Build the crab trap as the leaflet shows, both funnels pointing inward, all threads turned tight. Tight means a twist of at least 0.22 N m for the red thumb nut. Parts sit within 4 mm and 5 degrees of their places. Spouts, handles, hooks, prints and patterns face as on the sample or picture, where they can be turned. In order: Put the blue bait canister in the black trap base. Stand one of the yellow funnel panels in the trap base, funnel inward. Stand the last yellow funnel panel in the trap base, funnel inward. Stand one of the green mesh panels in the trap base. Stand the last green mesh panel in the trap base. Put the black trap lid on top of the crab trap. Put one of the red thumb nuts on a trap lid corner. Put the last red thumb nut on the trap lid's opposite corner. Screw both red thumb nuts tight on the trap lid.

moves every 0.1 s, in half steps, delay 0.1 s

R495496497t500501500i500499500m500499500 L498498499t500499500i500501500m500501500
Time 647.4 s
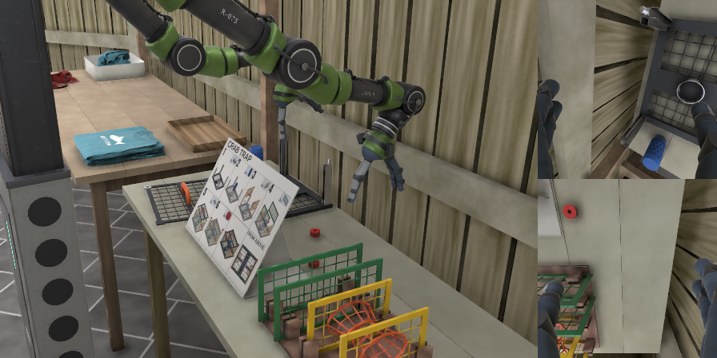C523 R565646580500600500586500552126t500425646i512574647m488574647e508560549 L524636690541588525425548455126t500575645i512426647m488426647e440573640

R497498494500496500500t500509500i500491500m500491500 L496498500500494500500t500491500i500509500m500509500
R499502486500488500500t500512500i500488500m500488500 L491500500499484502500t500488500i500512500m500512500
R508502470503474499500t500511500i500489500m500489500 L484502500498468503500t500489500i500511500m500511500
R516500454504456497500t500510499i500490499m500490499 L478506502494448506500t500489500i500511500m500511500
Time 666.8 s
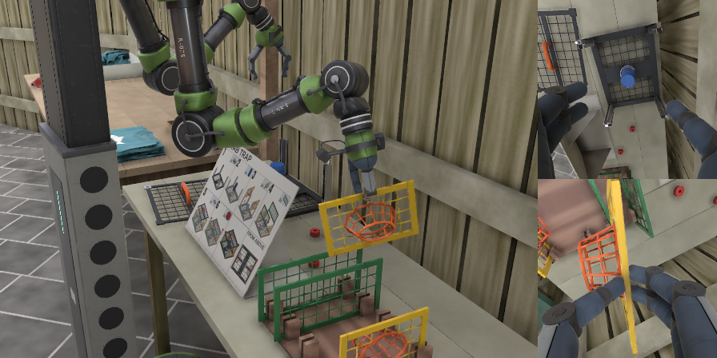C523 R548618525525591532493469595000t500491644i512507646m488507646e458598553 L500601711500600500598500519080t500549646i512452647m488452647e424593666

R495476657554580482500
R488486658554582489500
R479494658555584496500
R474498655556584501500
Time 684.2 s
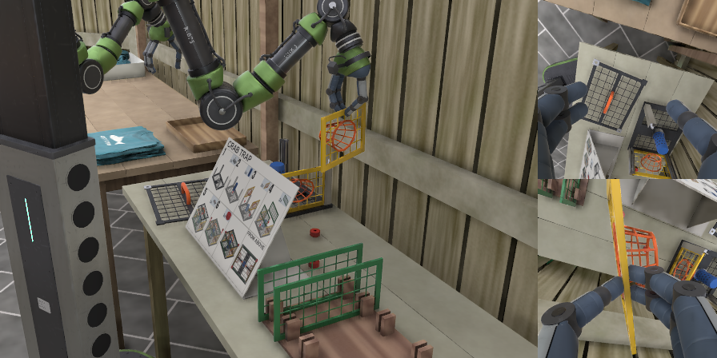C523 R547598600490599506420488559000t500490644i512507646m488507646e472593594 L408602747500600500578500562080t500549646i512452647m488452647e360593671

B507500512
hold
hold
hold
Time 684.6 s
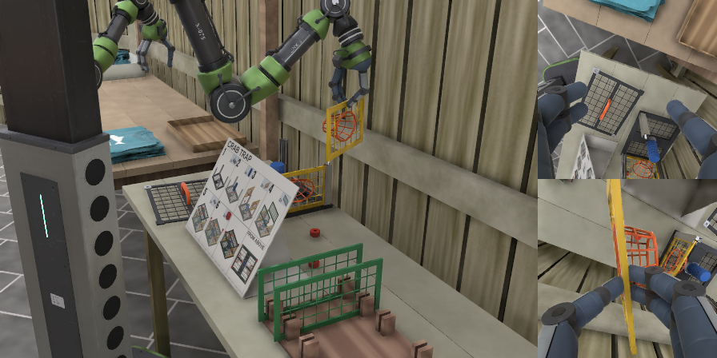C523 R547597607490599506418488556000t500490644i512507646m488507646e472593597 L403601749500600500576500565080t500549646i512452647m488452647e359593671

hold
hold
hold
hold
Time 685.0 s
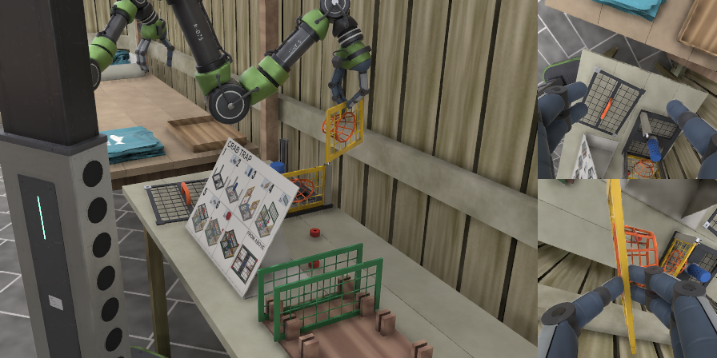C523 R548598607490599506418488556000t500490644i512507646m488507646e473593597 L404602749500600500576500565080t500549646i512452647m488452647e360593672

hold
hold
hold
hold
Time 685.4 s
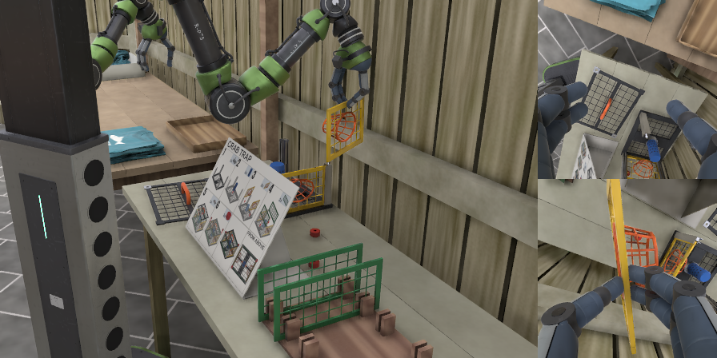C523 R547597607490599507418488556000t500490644i512507646m488507646e473593597 L404601749500600500576500565080t500549646i512452647m488452647e360593672

R493502511505506497500
R486506523513516494500
R475510539523526491500
R466514551530536488500
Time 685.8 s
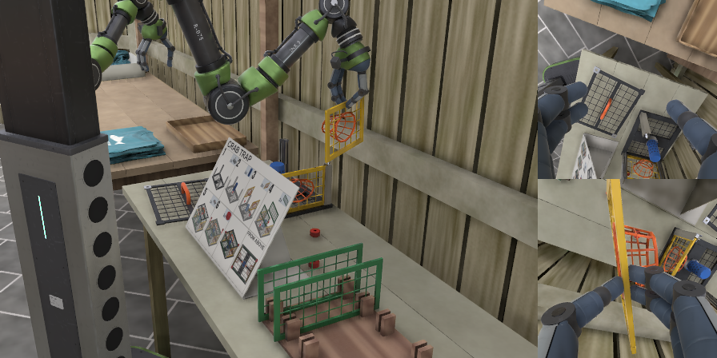C523 R547598610492599511421487560000t500490644i512507646m488507646e470594597 L404602749500600500576500565080t500549646i512452647m488452647e360593672

R455518572541550487500 L495498496
R447522589551564488500
R440522602558572491500
R438522606560576494500
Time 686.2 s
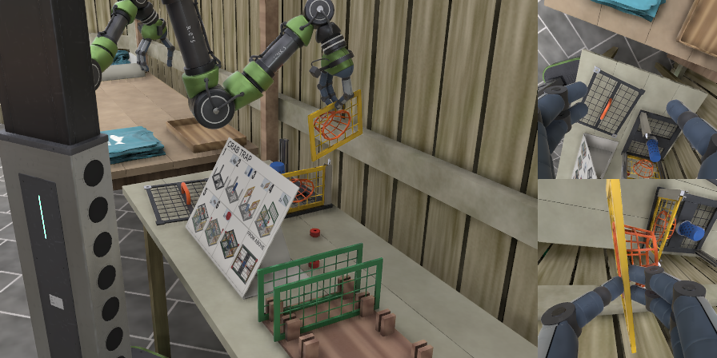C523 R540602623507593535441475577000t500490644i512507646m488507646e457597595 L404601749500600500576500565080t500549646i512452647m488452647e360593672

R437520609561578500500
R437520609561580505500
R436516607560582510500
R435516605558582514500
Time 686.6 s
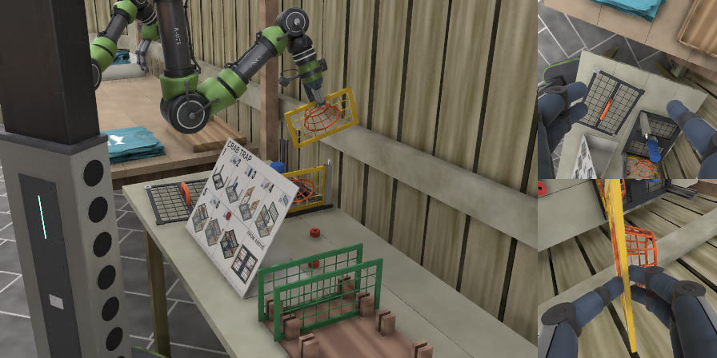C523 R530605643530577557479447582000t500490644i512507646m488507646e443598590 L404601749500600500576500565080t500549646i512452647m488452647e360593672

R437514604554582519500t500527484m500474484
R438512606552582524500
R439512608550582528500
R439510608548582532500
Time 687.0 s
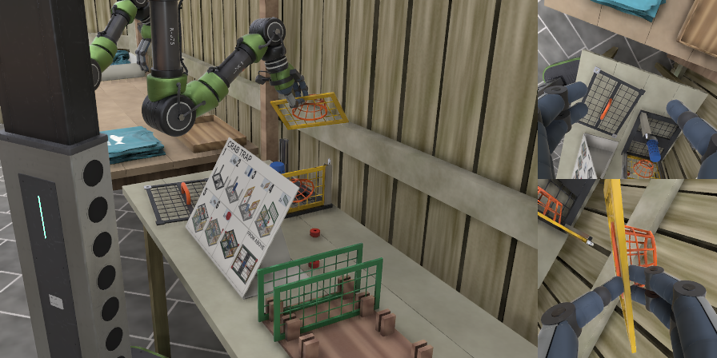C523 R520608661552562559522424561000t500490644i512507646m488506646e439598586 L404601749500600500576500565080t500549646i512452647m488452647e360593672

R439508608544582537500
R439506608540582539500
R442504608536582544500
R442502608533582546500
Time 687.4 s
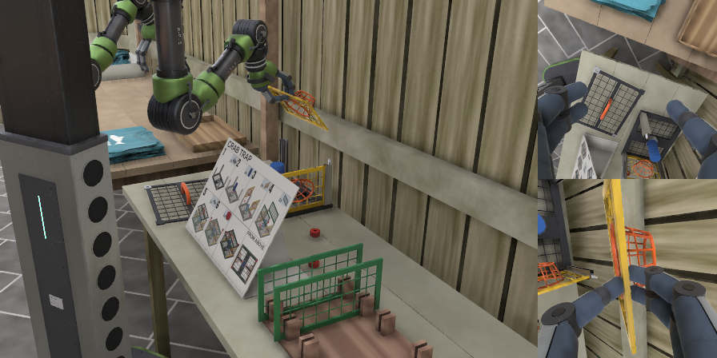C523 R510610679565561545559422521000t500490644i512507646m488506646e445598592 L404601749500600500576500565080t500549646i512452647m488452647e360593672

R445500609528582549500
R446498611524582551500
R447498610519582554500
R449500608515582554500
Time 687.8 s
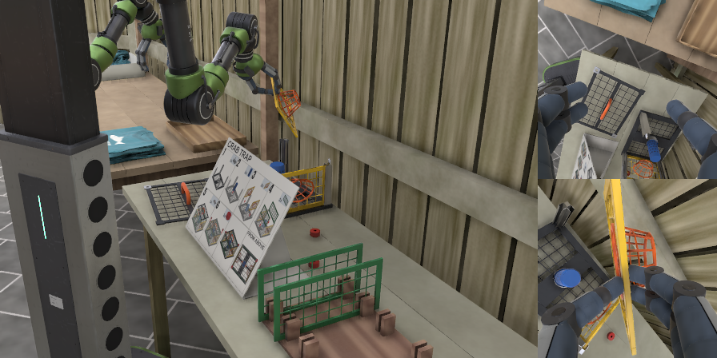C523 R501610698563575523578443475000t500490644i512507646m488506646e451595611 L404601749500600500576500565080t500549646i512452647m488452647e360593672

R453504606508582556500
R458510603505580558500
R465522596501576556500
R473534582497570553500
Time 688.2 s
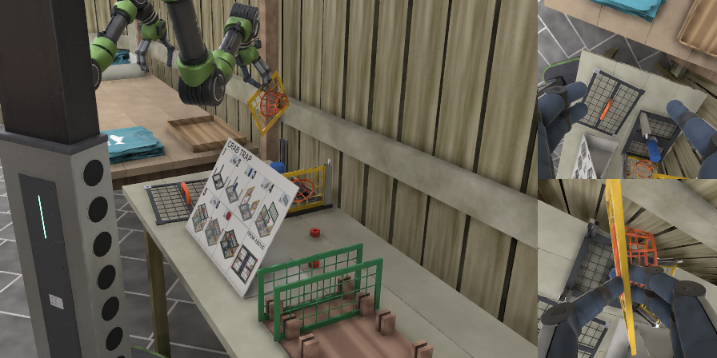C523 R493612716540592501570470435000t500490644i512507646m488506646e457588630 L404602749500600500576500565080t500549646i512452647m488452647e360593672

R484550559494564548500
R493558535493554542500
R499556514496536528500
R501546502
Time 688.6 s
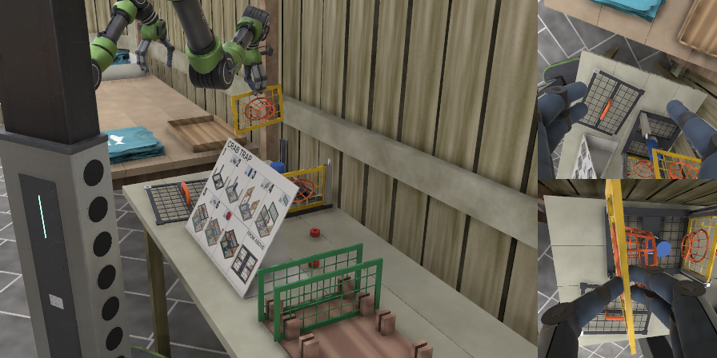C523 R489621726511598487548483414000t500490644i512507646m488506646e462582639 L404602749500600500576500565080t500549646i512452647m488452647e360593672

R501528497
hold
hold
R498498497500500500500
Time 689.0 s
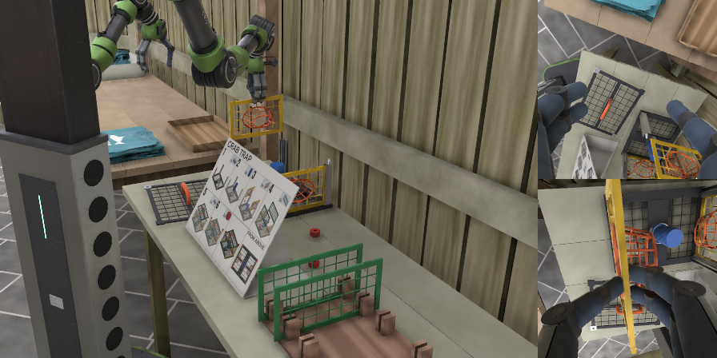C523 R489626727507599487545485412000t500490644i512507646m488506646e462582639 L404601749500600500576500565080t500549646i512452647m488452647e360593672

hold
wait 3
R501498497
R502498496
hold
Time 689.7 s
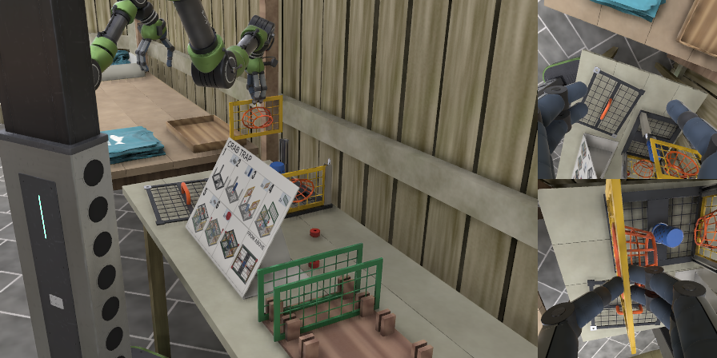C523 R489627726507599486545485412000t500490644i512507646m488506646e462582638 L404601749500600500576500565080t500549646i512452647m488452647e360593672

hold
hold
R500504496497500499500
R499512494
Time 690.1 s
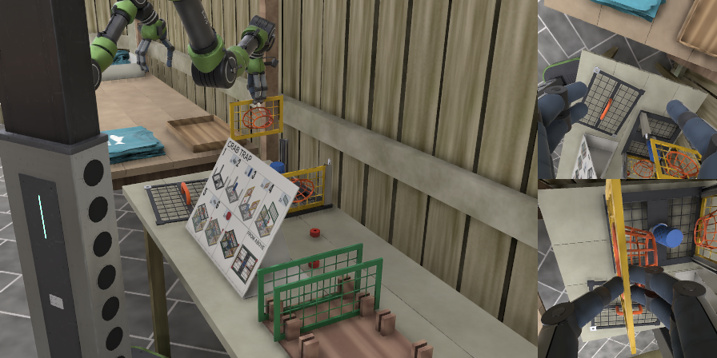C523 R489627726507599486545484412000t500490644i512507646m488506646e462582638 L404601749500600500576500565080t500549646i512452647m488452647e360593672

R499524494496500498500
R500532496497500499500
R501534497
R499530498
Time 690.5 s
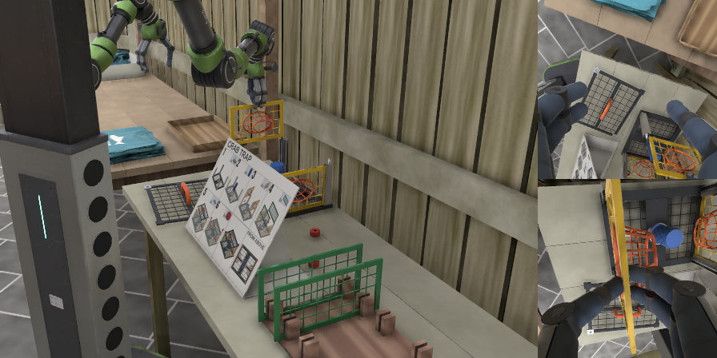C523 R489632726507598484545482412000t500490644i512507646m488506646e462582639 L404601749500600500576500565080t500549646i512452647m488452647e360593672

R499518498
hold
hold
hold
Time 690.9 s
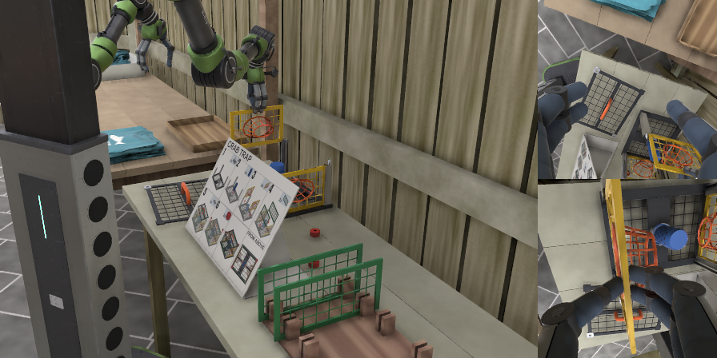C523 R489635726507598484545482412000t500490644i512507646m488506646e462583638 L404601749500600500576500565080t500549646i512452647m488452647e360593672

R500510496t500527485i500475485m500473483
R500524496
R501548497
R499566498
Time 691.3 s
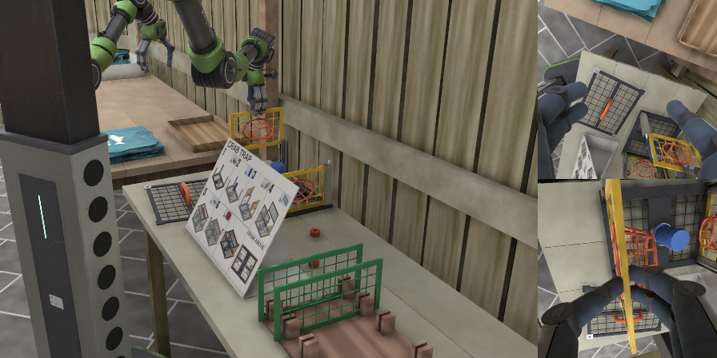C523 R489638726507598484545482412000t500490644i512507646m488506646e462583638 L404601749500600500576500565080t500549646i512452647m488452647e360593672

R499582498
R499586498
R501586497502502499500
R501584497
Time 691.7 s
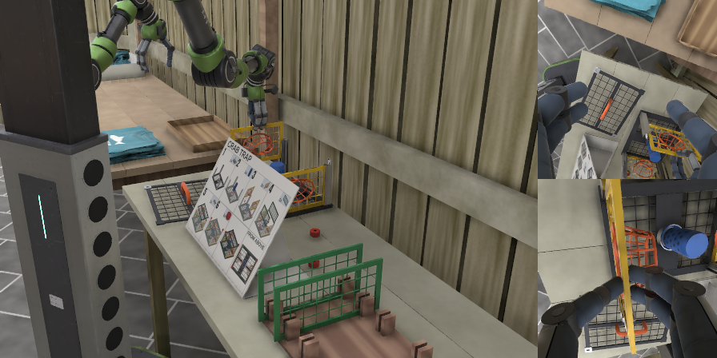C523 R489653726507598484545482412000t500490644i512507646m488506646e462582639 L404601749500600500576500565080t500549646i512452647m488452647e360593672

R500572496
R500556496
R498538497
R499526498
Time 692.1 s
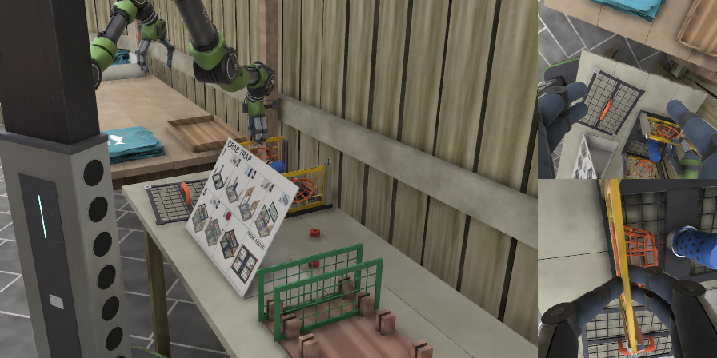C523 R490665726507598484544482412000t500490644i512506646m488506646e463580642 L404601749500600500576500565080t500549646i512452647m488452647e360593672

hold
hold
R500502496
hold
hold
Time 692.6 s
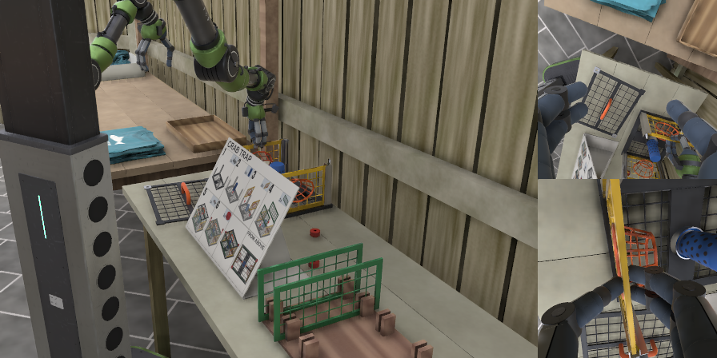C523 R490666726507599485544483412000t500490644i512507646m488506646e464579643 L403601749500600500576500565080t500549646i512452647m488452647e360593672

Rt500521490i500481490m500479488
R500500496t500507497i500493497m500492497
Rt500499500i500501500m500501500
Rt500498500i500502500m500502500
Rt500497500i500503500m500503500
Rt500496500i500504500m500503500
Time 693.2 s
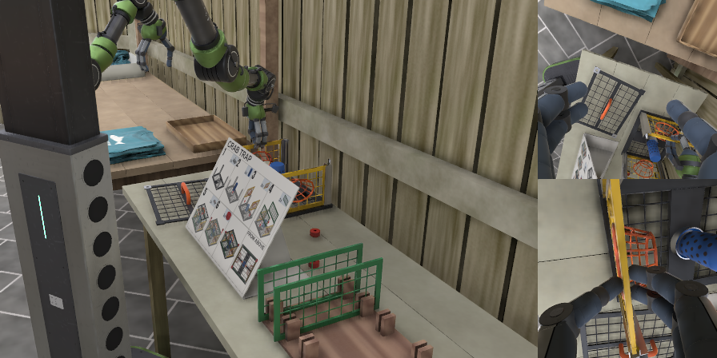C523 R490666726507598484544483412005t500487644i512509646m488509646e464579643 L404601749500600500576500565080t500549646i512452647m488452647e360593672

Rt500490500i500510500m500511500
Rt500496501i500504500m500505500
R498488497t500491501i500510500m500510500
R498474497t500496501
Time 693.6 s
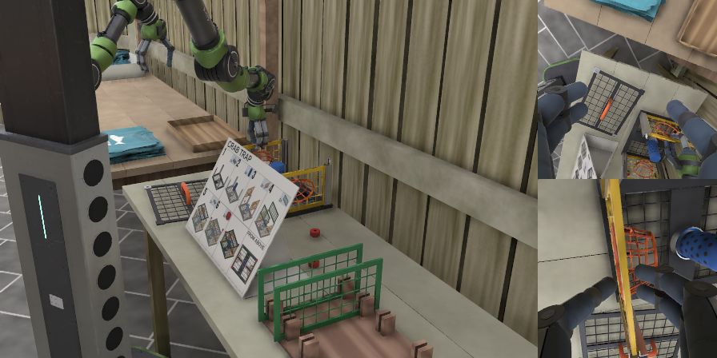C523 R490666726507598484544483412020t500480645i512516646m488517647e464580642 L404601749500600500576500565080t500549646i512452647m488452647e360593672

R505456492
R516442488m500503500
R541436471
R570442450
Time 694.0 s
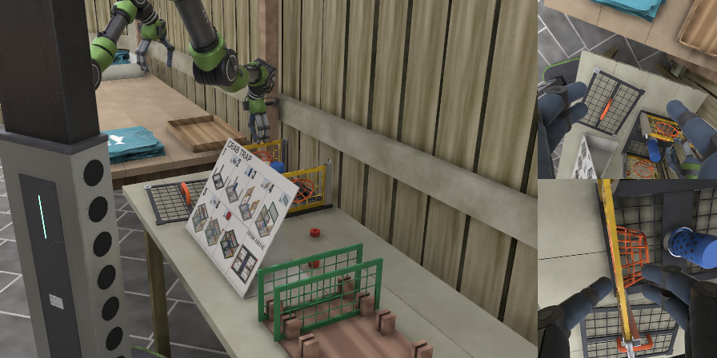C523 R492658724507599485544483412029t500477646i512522646m488522647e463582638 L403601749500600500576500565080t500549646i512452647m488452647e360593672

R596452427501490497500
R613464410501478495500
R621474398501464490500
R623484390502454487500
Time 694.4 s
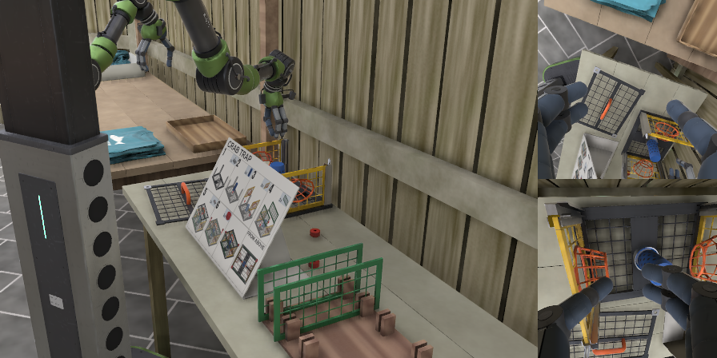C523 R510651710512598487553482417029t500477646i512522646m488523647e468586629 L404601749500600500576500565080t500549646i512452647m488452647e360593672

R618488386500442484500
R612492380500434481500
R606494374497428480500
R600496368496422479500
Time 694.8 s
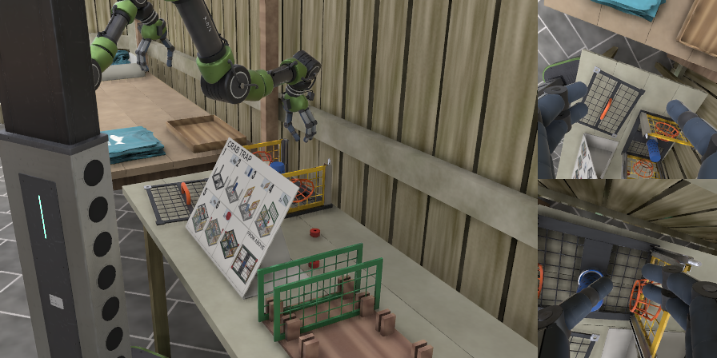C523 R531649690525597494577476441029t500477646i512522646m488523647e471589620 L404601749500600500576500565080t500549646i512452647m488452647e360593672

R593496364494416478500
R584498357492412479500
R574498352489408478500
R562498348486406481500
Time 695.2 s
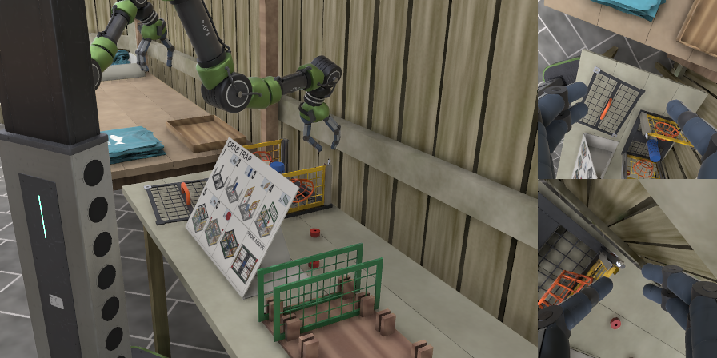C523 R546649667537593508592464486029t500477646i512522646m488523647e471592610 L404601749500600500576500565080t500549646i512452647m488452647e360593672

R549498343484404482500
R537496342482404485500
R524496340480404486500
R514496339479404489500
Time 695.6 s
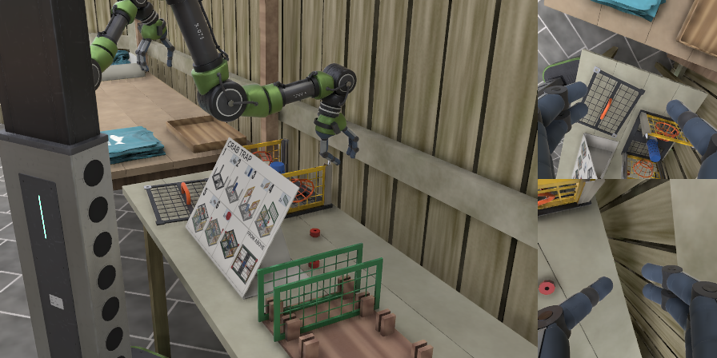C523 R554649640538590522580457541029t500477646i512522646m488523647e468594601 L404601749500600500576500565080t500549646i512452647m488452647e360593672

R501496337479402492500
R490494335478404495500
R480494334476406496500
R472494335476408498500
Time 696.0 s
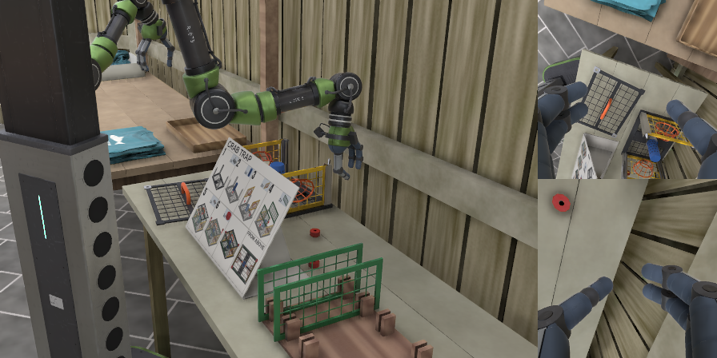C523 R553648613526592530543461581029t500477646i512522646m488523647e462596594 L404601749500600500576500565080t500549646i512452647m488452647e360593672

R464494337478412502500
R458494338478416506500
R451496343481422507500
R446496343482428509500
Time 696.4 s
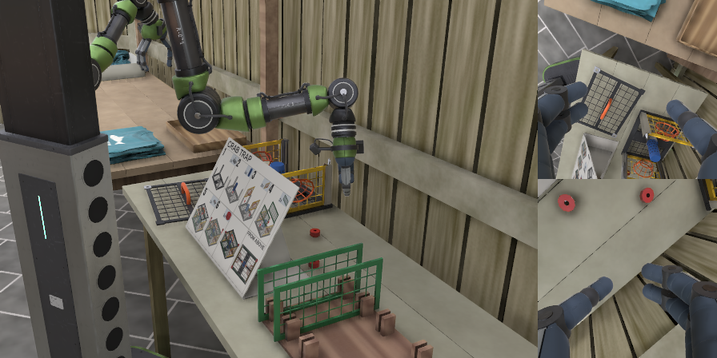C523 R546647585508596528498472596029t500477646i512522646m488523647e455597590 L404601749500600500576500565080t500549646i512452647m488452647e360593672

R441500346485434509500
R438500345486440508500
R433506349490452506500
R430508351491466505500
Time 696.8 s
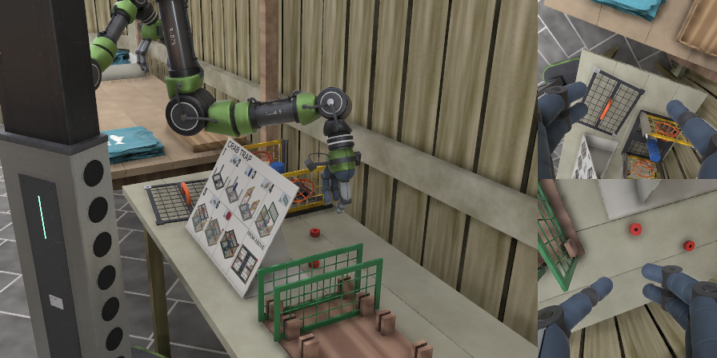C523 R535648559493597522465477591029t500477646i512522646m488523647e451598588 L404601749500600500576500565080t500549646i512452647m488452647e360593672

R433516363495480503500
R439524378
R453536407
R467544438
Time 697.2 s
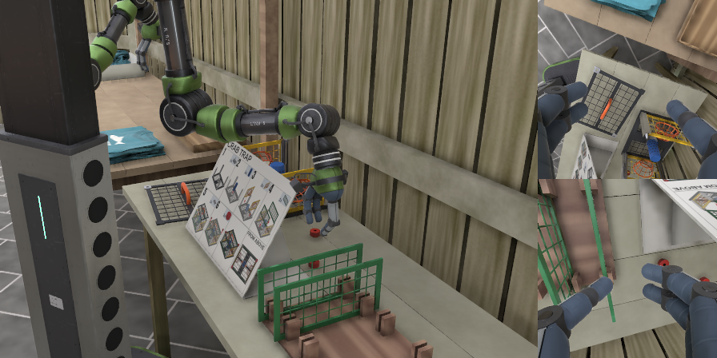C523 R525651537490597520458478588029t500477646i512522646m488523647e449598587 L404601749500600500576500565080t500549646i512452647m488452647e360593672

R482548467
R492546486
R497532495
hold
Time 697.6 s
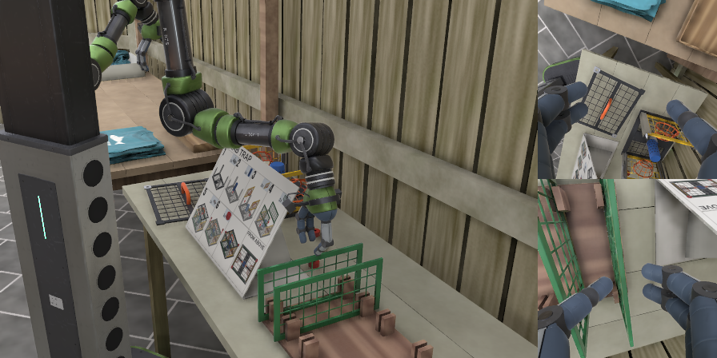C523 R523659533490598519458478588029t500477646i512522646m488523647e449598586 L404601749500600500576500565080t500549646i512452647m488452647e360593672

hold
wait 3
R498500501
hold
hold
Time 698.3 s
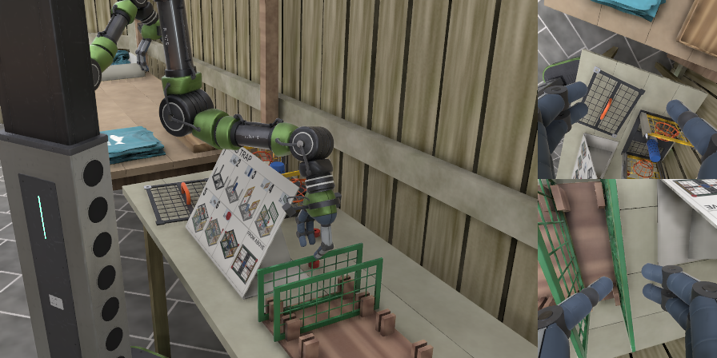C523 R523660533490598519458479588029t500477646i512522646m488523647e449598586 L404601749500600500576500565080t500549646i512452647m488452647e360593672

hold
R496512500t500505500i500496501m500495500
R496524500
R494532501t500505500i500496500m500495500
R496532500499500498500t500505500i500494500m500495500
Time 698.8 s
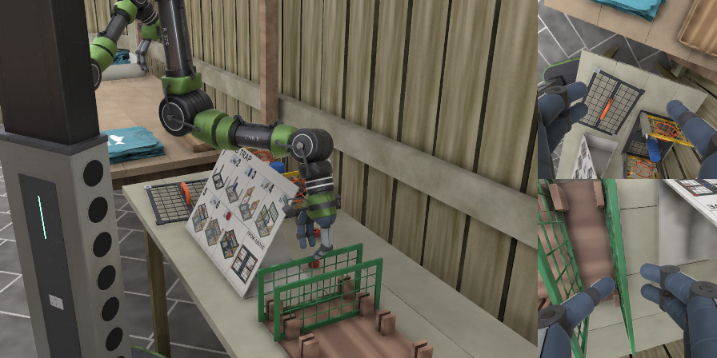C523 R522662534490598519458478588022t500481646i512520647m488519647e449598586 L404601749500600500576500565080t500549646i512452647m488452647e360593672

R496522498t500505500i500494500m500495500
Rt500505500i500495500m500495500
R497502499t500505500i500494500m500495500
Rt500505500i500494500m500495500
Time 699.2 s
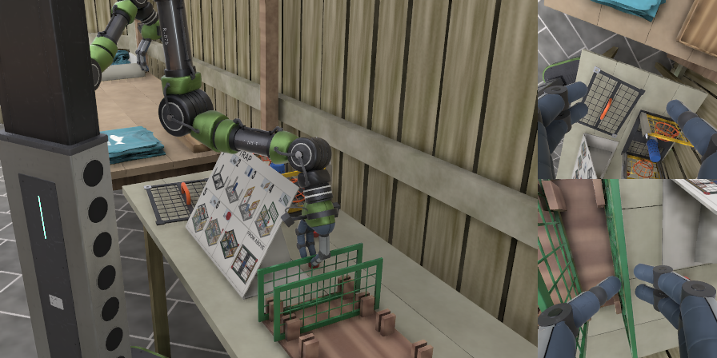C523 R522666533491598519458479588010t500486646i512514647m488513647e449598587 L404601749500600500576500565080t500549646i512452647m488452647e360593672

Rt500505500i500494500m500495500
Rt500505500i500494500m500495500
Rt500506497i500495498m500495498
Rt500518490i500485493m500486493
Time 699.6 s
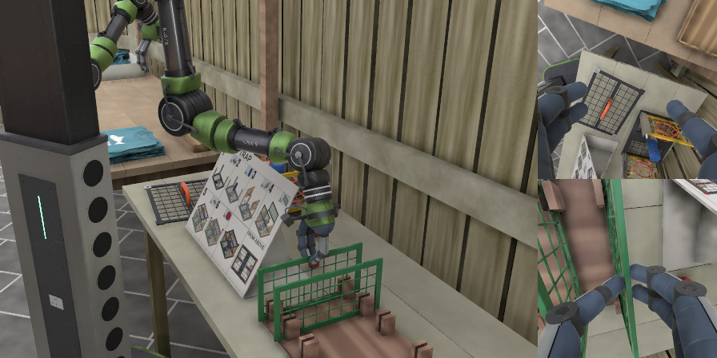C523 R522666534491598519458479588003t500490646i512509648m488510647e449598587 L404601749500600500576500565080t500549646i512452647m488452647e360593672

Rt500529481i500477486m500477487
R499496498t500531479i500474485m500475486
R499484498m500475486
R499468498i500474485
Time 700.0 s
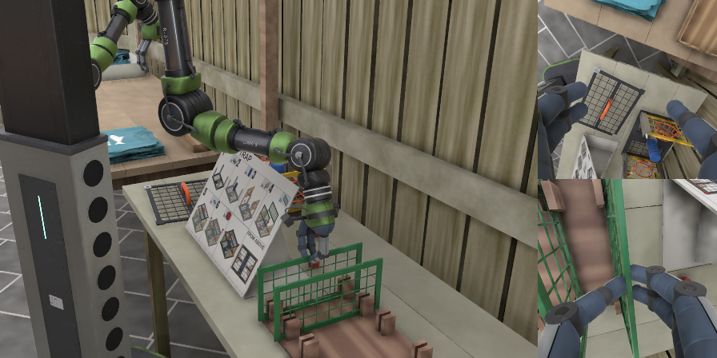C523 R522666534491598519458479588000t500492644i512508647m488509646e449598587 L404601749500600500576500565080t500549646i512452647m488452647e360593672

R497442499t500529481
R497416499502498499500
R502388503502494499500
R509372511502488499500
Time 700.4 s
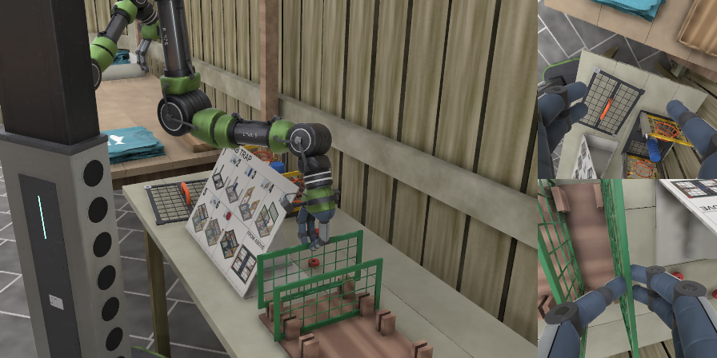C523 R522653534491598519457479588000t500492644i512508647m488509646e448598587 L404601749500600500576500565080t500549646i512452647m488452647e360593672

R522364529500480500500
R531368551501472502500
R543382582501464502500
R549400606501458502500
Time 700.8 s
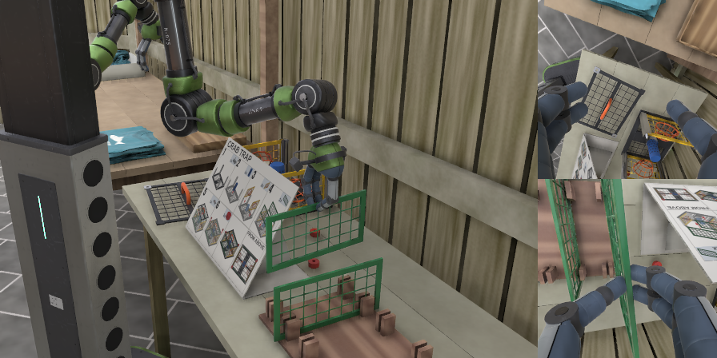C523 R527631541488598517444479581000t500492644i512508647m488509646e451598586 L404601749500600500576500565080t500549646i512452647m488452647e360593672

R548422628500452500500
R543440643502448499500
R537458653502444499500
R533472658502440499500
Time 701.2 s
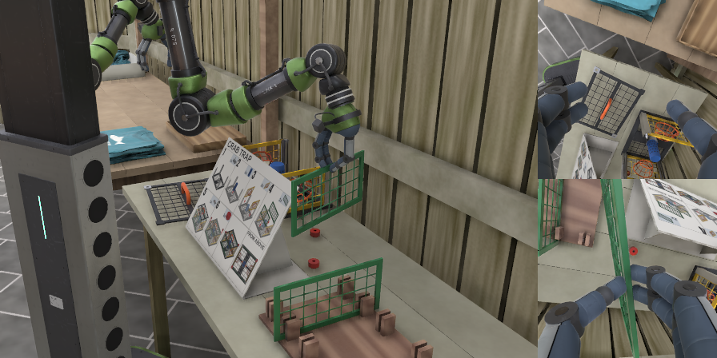C523 R535619565484598512423480561000t500492644i512508647m488509646e454597587 L404601749500600500576500565080t500549646i512452647m488452647e360593672

R528482661502438499500
R523490664502436499500
R517494666502436499500
R512500666502436499500
